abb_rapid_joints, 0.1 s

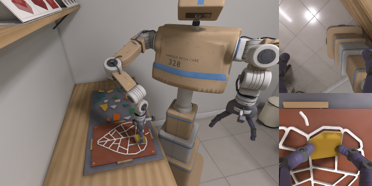R joints 74 15 -105 88 -70 -16 124, 350 -150 55, 1 0 -100, 78 62 0, 41, tips 0 -28 145, 0 29 146. L joints 119 40 -111 125 -76 17 -96, 324 262 284, 0 0 -100, 0 -100 0, 126, tips 0 75 146, 0 -74 147. Torso joints 627. Base. Camera 868 157 753, -72 -42 -55, -49 87 -3
T_ROB_R: MoveAbsJ [73.9,15.2,-105.0,88.0,-70.0,-15.8,123.7], vmax, fine, tool0;
T_ROB_R: g_MoveTo 40.6;
T_ROB_R: Set_thumb [0.0,-27.9,145.4];
T_ROB_R: Set_index [0.0,29.3,146.4];
T_ROB_L: MoveAbsJ [118.8,39.6,-110.9,125.1,-75.7,16.5,-96.3], vmax, fine, tool0;
T_ROB_L: g_MoveTo 126.1;
T_ROB_L: Set_thumb [0.0,74.6,146.0];
T_ROB_L: Set_index [0.0,-74.0,146.6];
Set_torso [627.1];
Set_base [0.0,0.0,0.0];

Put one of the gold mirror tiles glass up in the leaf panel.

T_ROB_R: MoveAbsJ [73.8,15.1,-104.9,87.9,-70.1,-15.8,123.9], vmax, fine, tool0;
T_ROB_R: g_MoveTo 25.7;
T_ROB_R: Set_thumb [0.0,-18.1,142.6];
T_ROB_R: Set_index [0.0,13.9,142.5];
